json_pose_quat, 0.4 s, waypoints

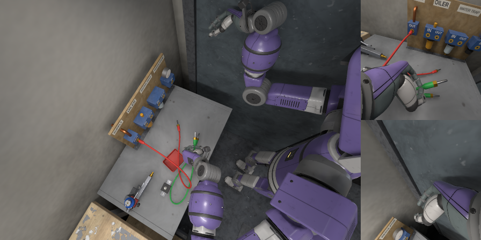R 546 -165 439, 61 48 -64, 49 -85 -17, 21, tips 15 29 124, 21 65 125, 4 65 125, -12 66 122. L 376 180 109, 16 -64 -75, -79 -54 30, 0, tips 18 -37 107, 19 -53 109, 7 -45 62, -10 -43 55. Base. Camera 262 313 971, 28 -21 -94, -78 -62 -9
{"right": {"position": [0.546, -0.165, 0.439], "rotation": [0.185, -0.882, -0.199, -0.385], "gripper": 0.021, "thumb": [0.015, 0.029, 0.124], "index": [0.021, 0.065, 0.125], "middle": [0.004, 0.065, 0.125], "ring": [-0.012, 0.066, 0.122]}, "left": {"position": [0.376, 0.180, 0.109], "rotation": [0.276, 0.850, -0.392, 0.220], "gripper": 0.000, "thumb": [0.018, -0.037, 0.107], "index": [0.019, -0.053, 0.109], "middle": [0.007, -0.045, 0.062], "ring": [-0.010, -0.043, 0.055]}, "base": [0.000, 0.000, 0.000]}

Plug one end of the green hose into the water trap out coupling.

{"right": {"index": [0.021, 0.065, 0.126], "middle": [0.004, 0.066, 0.125]}, "left": {"position": [0.405, 0.191, 0.149], "rotation": [0.351, 0.892, -0.190, 0.214], "gripper": 0.001, "thumb": [0.020, -0.055, 0.095], "index": [0.023, -0.035, 0.096], "middle": [0.007, -0.044, 0.063], "ring": [-0.010, -0.042, 0.056]}}
